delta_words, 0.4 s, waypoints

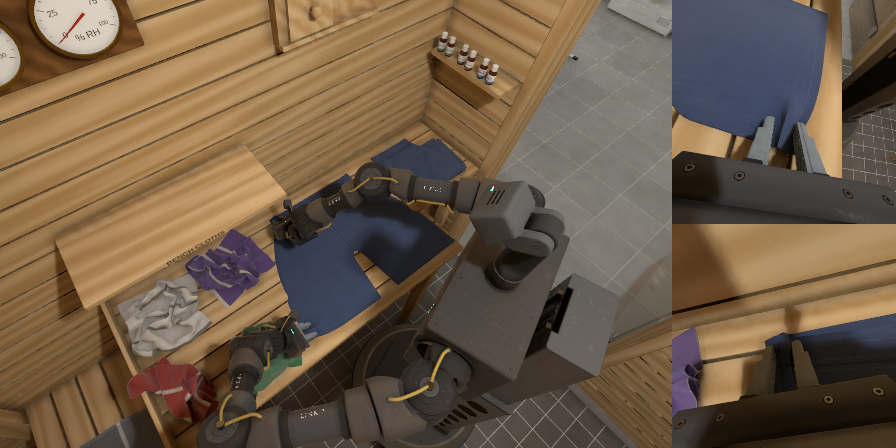R -185 1171 748, -49 64 60, 78 1 63, 21. L -58 1171 349, 54 74 41, 60 0 -80, 25. Base. Camera 1189, 2 85 53, 100 -2 0

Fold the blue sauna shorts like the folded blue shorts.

R right 4 down 2 away 4 tipaway 0 close 11 L left 4 down 2 away 5 tipaway 0 close 14 B500500500
